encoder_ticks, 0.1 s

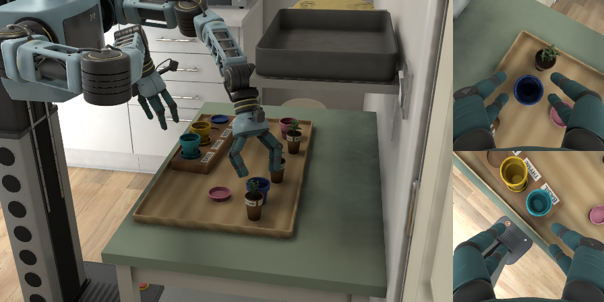R joints 89 28 -93 136 -109 81 -25, 306 1 159, 21 20 -96, 71 -71 0, 63, tips 19 -40 131, 19 40 131, -19 40 131, -19 -41 131. L joints 91 -3 -113 57 -75 39 -93, 583 -134 101, 27 -46 -85, -86 -51 0, 62, tips 18 39 131, 19 -39 131, -19 -39 131, -19 39 131. Torso joints 680. Base. Camera 768 -1251 712, -20 87 -45, 98 22 -2
3063,2369,985,3599,811,2966,1762,63,19,-40,131,19,40,131,-19,40,131,-19,-41,131,3080,2018,762,2700,1199,2490,988,62,18,39,131,19,-39,131,-19,-39,131,-19,39,131,680,0,0,2048

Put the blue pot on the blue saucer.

3063,2369,985,3599,811,2966,1761,64,19,-40,131,19,40,131,-19,40,131,-19,-40,131,3060,2009,757,2681,1194,2479,980,62,18,39,131,19,-39,131,-19,-39,131,-19,40,131,680,0,0,2048
